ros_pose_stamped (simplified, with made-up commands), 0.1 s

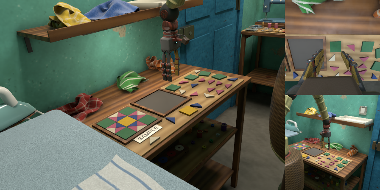R 628 126 852, -1 -1 -100, 16 -99 0, 65. Camera -150 893 1273, 72 -54 -43, -63 -77 -9
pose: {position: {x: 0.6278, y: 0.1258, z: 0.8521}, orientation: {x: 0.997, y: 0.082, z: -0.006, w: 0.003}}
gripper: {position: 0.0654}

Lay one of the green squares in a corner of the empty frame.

pose: {position: {x: 0.6396, y: 0.1146, z: 0.8270}, orientation: {x: 0.996, y: 0.086, z: 0.000, w: 0.001}}
gripper: {position: 0.0616}
